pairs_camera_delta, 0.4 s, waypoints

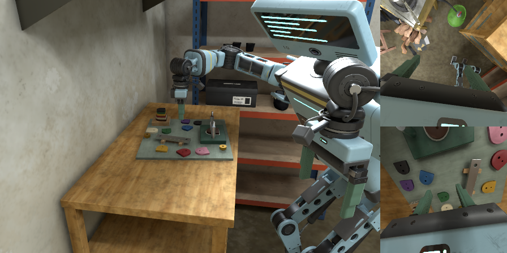R -37 -54 1289, 0 92 40, -5 40 -91, 58. L 252 120 554, 0 92 40, -25 -39 89, 110. Base. Camera 575, 0 -92 -40

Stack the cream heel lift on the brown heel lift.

R: position x=-58 y=-4 z=+9 rotation rx=+0.1 ry=+35.9 rz=+16.0 | L: position x=+0 y=+0 z=+0 | base forward=+0 left=+0 turn_left=+0.0
